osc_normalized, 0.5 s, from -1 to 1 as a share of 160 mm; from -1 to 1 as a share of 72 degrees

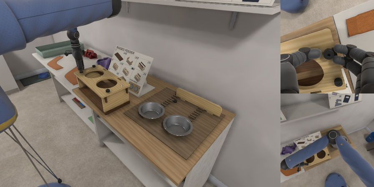R 697 198 155, 0 0 -100, 57 82 0, 26, tips 0 -25 159, 15 24 160, -15 24 160. Base. Camera 55 -794 685, 68 48 -56, 57 -82 0

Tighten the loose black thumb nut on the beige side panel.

[0.022, -0.002, 0.002, 0.000, -0.002, 0.750, 0.66, 0.000, 0.000, 0.000, 0.000, 0.000, 0.000, 0.000, 0.000, 0.000, 0.000, 0.000, 0.000]
